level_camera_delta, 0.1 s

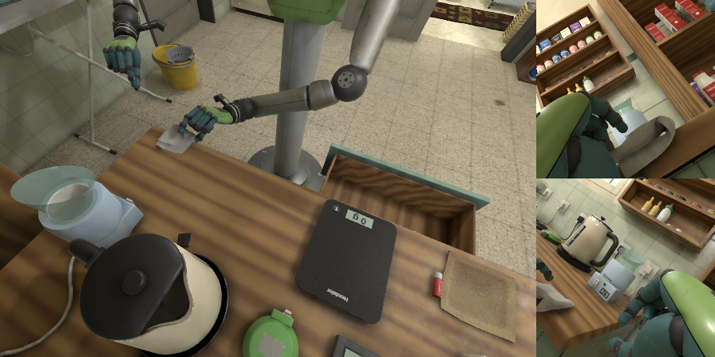R -369 438 613, 12 75 -66, 13 -67 -73, 7, tips 15 31 124, 16 63 125, 6 44 74, -10 40 66, -21 39 60. L -216 523 492, -62 34 -71, 23 94 25, 36, tips 15 -12 125, 15 -82 126, 6 -43 74, -10 -40 66, -21 -39 59. Camera 1388, 2 83 55, 100 -2 0

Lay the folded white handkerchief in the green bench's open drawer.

R500500500t500499500i499501500m500500500r500500499l499500500 L497500494500500500484t500487500i500512500m500500500r500500499l500500500
